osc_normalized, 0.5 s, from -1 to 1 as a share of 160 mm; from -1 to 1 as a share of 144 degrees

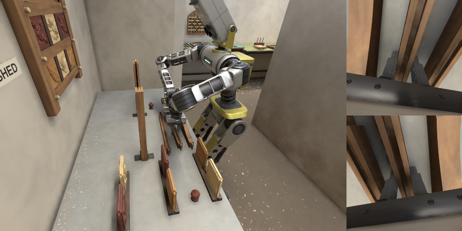R 297 -69 24, 0 0 -100, -100 -2 0, 25. L 295 69 24, 0 0 -100, 100 2 0, 25. Base. Camera 509 930 695, -19 -83 -53, -98 21 3

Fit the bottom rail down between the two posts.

[0.018, -0.001, 0.187, 0.000, 0.000, 0.000, 1.00, 0.016, 0.002, 0.190, 0.000, 0.000, 0.000, 0.72, 0.000, 0.000, 0.000]
